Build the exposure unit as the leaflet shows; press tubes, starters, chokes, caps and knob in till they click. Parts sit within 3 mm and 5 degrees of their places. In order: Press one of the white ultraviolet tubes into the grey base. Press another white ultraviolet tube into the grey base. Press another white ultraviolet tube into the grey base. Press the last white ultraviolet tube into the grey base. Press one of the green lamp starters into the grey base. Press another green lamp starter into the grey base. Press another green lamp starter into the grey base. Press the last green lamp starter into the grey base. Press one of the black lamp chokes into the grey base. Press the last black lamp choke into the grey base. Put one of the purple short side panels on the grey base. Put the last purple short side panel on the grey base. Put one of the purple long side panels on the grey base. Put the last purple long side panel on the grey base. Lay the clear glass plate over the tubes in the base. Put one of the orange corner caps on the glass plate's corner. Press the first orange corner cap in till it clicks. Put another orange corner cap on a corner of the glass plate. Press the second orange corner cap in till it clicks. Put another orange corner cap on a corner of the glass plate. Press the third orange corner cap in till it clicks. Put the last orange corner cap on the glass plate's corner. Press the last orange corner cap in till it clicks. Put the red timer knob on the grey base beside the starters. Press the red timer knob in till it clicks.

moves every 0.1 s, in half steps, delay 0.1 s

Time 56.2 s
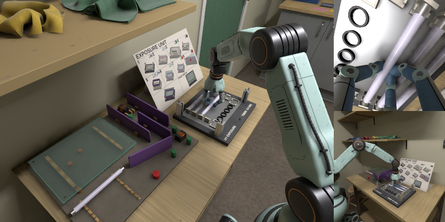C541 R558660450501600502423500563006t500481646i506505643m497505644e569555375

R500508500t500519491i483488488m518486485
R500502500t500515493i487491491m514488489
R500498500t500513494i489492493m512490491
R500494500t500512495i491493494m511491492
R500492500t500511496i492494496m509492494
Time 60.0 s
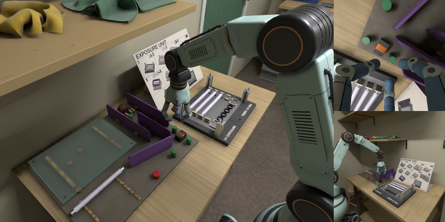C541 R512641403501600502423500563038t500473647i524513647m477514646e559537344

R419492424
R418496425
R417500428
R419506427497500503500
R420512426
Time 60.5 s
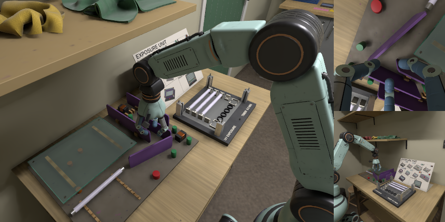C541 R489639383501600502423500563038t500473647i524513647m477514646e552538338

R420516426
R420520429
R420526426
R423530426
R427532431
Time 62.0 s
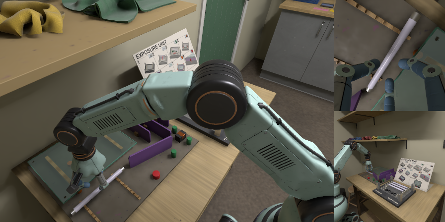C541 R446655342499600500423499563038t500473647i524513647m477514646e524557329

R498512501
R498524501
R498532501
R500532500
R500526500
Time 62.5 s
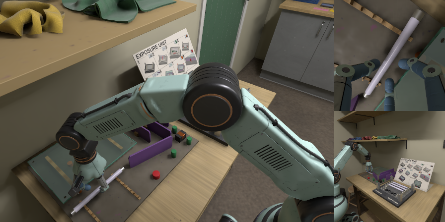C541 R446660343499600500423499563038t500473647i524513647m477514646e522558329

R500520500
hold
hold
hold
Rt500506500i495498500m504498500
hold
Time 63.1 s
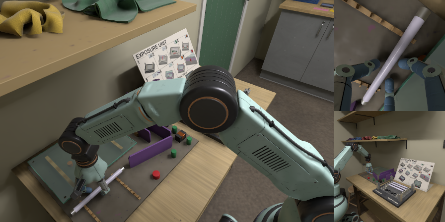C541 R446664343499600500423499563038t500473647i524513647m477514646e521560329

Rt500506500i495497500m504497500
Rt500506500i495497500m504497500
Rt500506500i495497500m504497500
Rt500501499i495497499m504498500
Rt500500499i495497499m504498500
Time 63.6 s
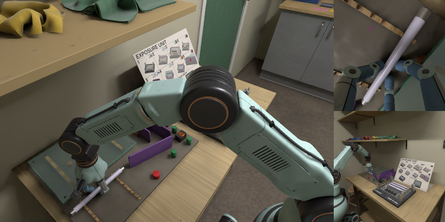C541 R446663343499600500423499563023t500481648i517510647m483510647e521560329

Ri495496500m505497500
Ri495497500m505497500
Ri495496499m505497499
Ri494496499m506496499
Ri494496499
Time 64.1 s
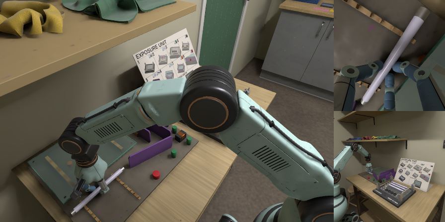C541 R446663343499600500423499563017t500479647i512508648m488508647e521560329

Ri494496499m505496500
Ri493495498m506496499
Rm507495498
R502502499t500506498i492494495m508494495
Rt500515494i483488488m517489488
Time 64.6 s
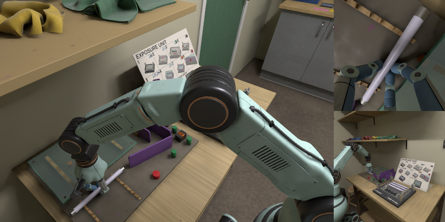C541 R446663343499600500423499563012t500479647i508507648m492507648e521560329

Rt500522489i475483479m524484480
Rt500523488i474482478m525483479
hold
hold
R500490500
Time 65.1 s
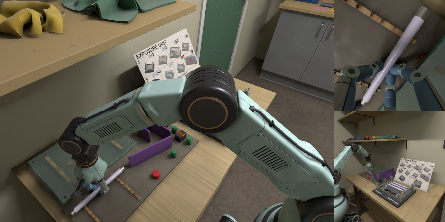C541 R446664343499600500423499563008t500481647i506506647m495506646e521560329

R501474502
R504454502
R505436503
R513424513
R526416525
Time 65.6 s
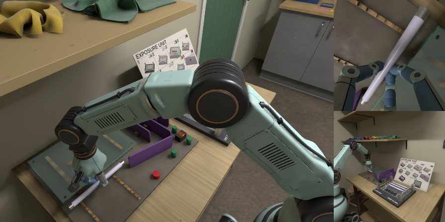C541 R447652343499600500423499563008t500481647i506506647m495506646e524556329

R543424540
R556436549
R570454559
R579468567
R583480572500498497500
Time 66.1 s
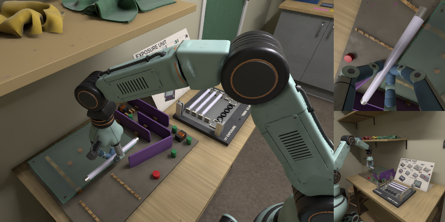C541 R462635356499600500423499563008t500481647i506506647m495506646e538544331

R583490572
R584498573
R584502573
R584506573
R584510573
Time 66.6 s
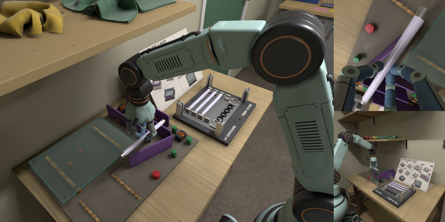C541 R485634376500600500422500563008t500481647i506506647m495506646e552537335

R583512572
R584514570
R583514572500498500500
R584516573
R583518572
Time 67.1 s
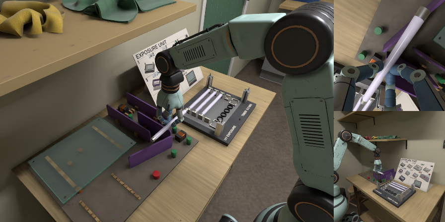C541 R506637393499600500422500562008t500481647i506506647m495506646e560534339

R584518573
R581518573
R581520573
R581520573
R581520573
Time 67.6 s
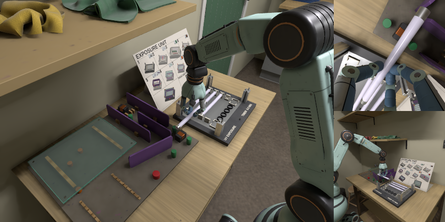C541 R531643415499600500422500562008t500481647i506506647m495506646e564536347

R583524572502498499500
R583524572
R577524568
R573524567
R563522557
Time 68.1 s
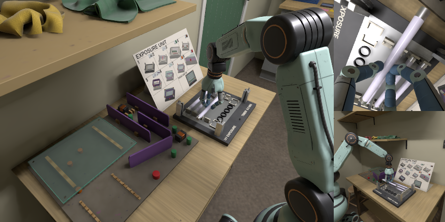C541 R553649435500600500421500561008t500481647i505506647m495506646e568542360

R551518546
R538514533
R525512524
R512506511
R503502503
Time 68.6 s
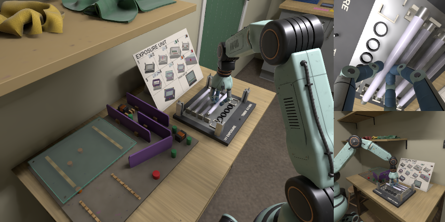C541 R564653444500600500421500561008t500481647i505506647m495506646e572548370

hold
R500500500
hold
R502502499502498499500
R503504497
hold
R502504499
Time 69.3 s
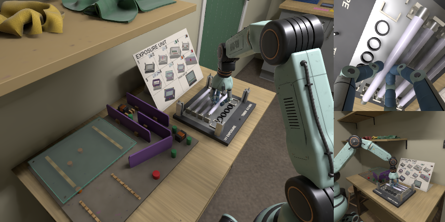C541 R564654444501600501420500561008t500481647i505506647m495506646e572548370

R500506500
R499508498
R499510498
R500510500
R501512502
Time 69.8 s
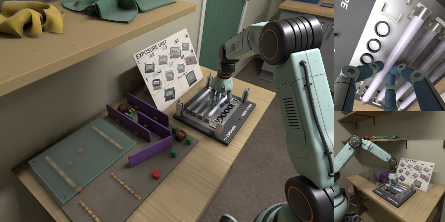C541 R564655444501600501420500561008t500481647i505506647m495506646e572548370

R500512500
R500512500
R500508500
R500504500
hold
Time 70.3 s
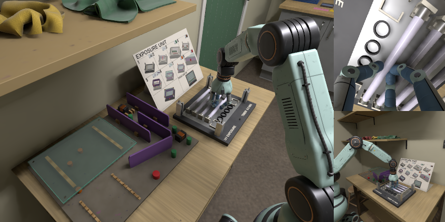C541 R565658444501600501420500561008t500481647i505506647m495506646e572550371

hold
R500504500t500526485i471481473m528481474
R500508500t500534477i463476460m535477461
R500510500t500535476i462476458m536476459
R500514500t500535476
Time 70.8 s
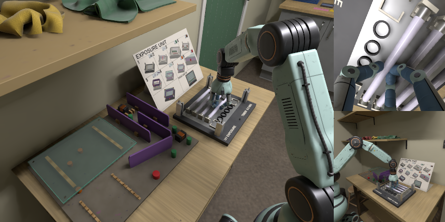C541 R565659444501600501420500561007t500481646i505506646m495506645e572550372

R498518501
R498522501
R500526500
R500528500
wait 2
R500530500
R500532500
R500534500
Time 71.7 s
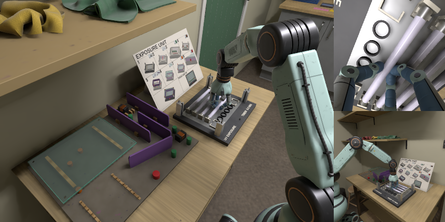C541 R564660444501600502420500561007t500482645i505506646m495506645e572550372

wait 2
R500524500t500530482i467478466m532478468
R500516500t500525487i472481475m526481477
R500508500t500519491i478484483m520485484
R500502500t500516493i482487487m516488488
R500498500t500514494i485488489m514489490
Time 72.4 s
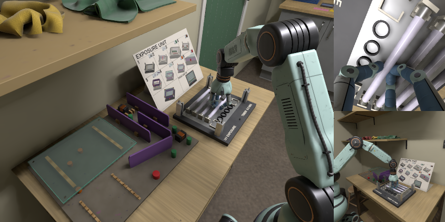C541 R564659444501600501420500561008t500480646i505506646m495506646e572550372

R500494500t500512495i487489491m512490492
Rt500511496i488490492m511491493
Rt500511496i489491492m510492493
Rt500510496i490491493m509492494
Rt500510496
Ri491492493m508493494
Rt500506497i497495496m502496497
Rt500500499i508502499m492502500
Rt500495500i515506500m484506501
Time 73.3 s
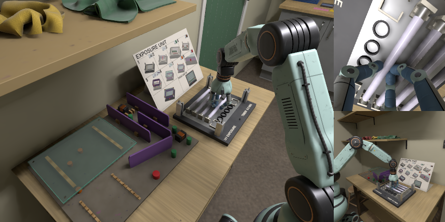C541 R564658444501600501420500561010t500479647i506506646m494506646e572550371

Rt500495500i517507501m483507501
Ri513506501
R500500500i505503500m495503500
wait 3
R500498500
R500486500
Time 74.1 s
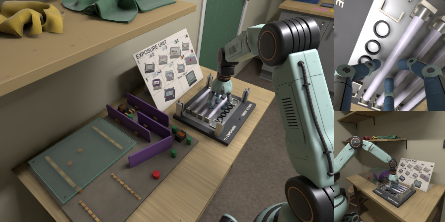C541 R565658444501600501420500561036t500474647i522512646m477512646e572549371

R497474497
R490476485
R480486473
R471490459
R464488447
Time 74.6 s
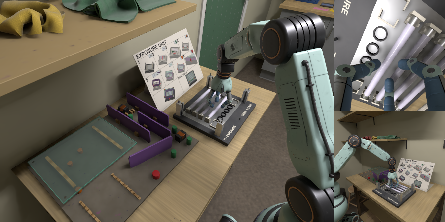C541 R562654441501600501420500561036t500474647i522513646m477513646e571546367

R456488435500502500500
R450488427500504500500
R445490421498508501500
R441494419498510501500
R441498419498510501500
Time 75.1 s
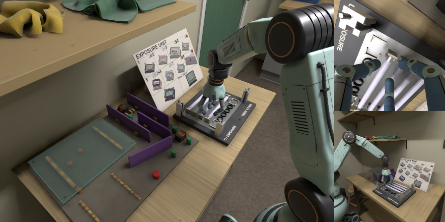C541 R551651425501600502422499562036t500474647i522513646m477513646e568538354

R439502420498508501500
R443504425
R445504431
R452504439
R461504449
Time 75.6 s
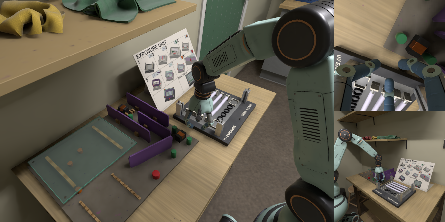C541 R534651402500600502426499567036t500474647i522513646m477513646e566534343

R472504463
R480506473
R489504486
hold
hold
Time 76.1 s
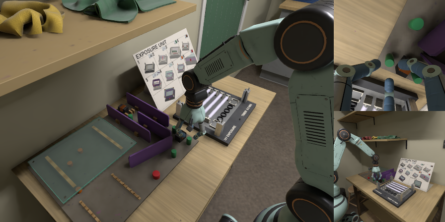C541 R527652393500600501426499567036t500474647i522513646m477513646e564533339

hold
R500512500
R501524502499502498500
R500532503
R498532501
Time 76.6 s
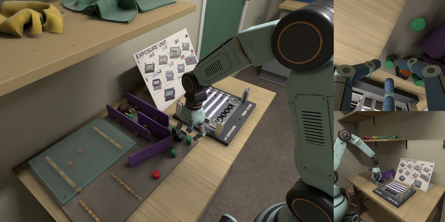C541 R527655393500600501426500568036t500474647i522513646m477513646e563534341

R500526500
R500518500
R502510499
hold
R500500500
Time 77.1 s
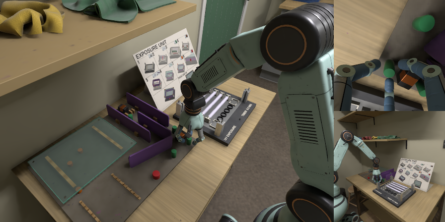C541 R527661393500600500427500568036t500474647i522513646m477513646e561536344

hold
Rt500506500i496497500m504498500
hold
Rt500506500m504498500
Rt500506500i496498500m504497500
Rt500505500i496498500m504497500
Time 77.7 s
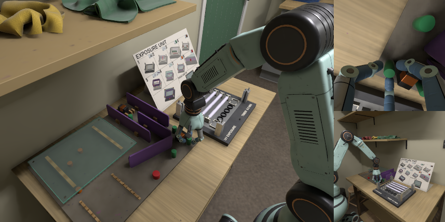C541 R527661393500600500427500568027t500480647i519511646m481511647e561536344

Rt500506500i496498500m504497500
Rt500506500i496498500m505498500
Rt500501500i500499500m502499500
Rt500508496i490494495m510494495
Rt500515491i480488488m519488488
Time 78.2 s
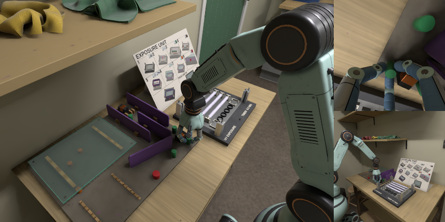C541 R527661393500600500427500568018t500486648i516510647m484509647e561536344

Rt500521487i473485481m526485481
Ri475485482
hold
Rt500519489
Rm525486483
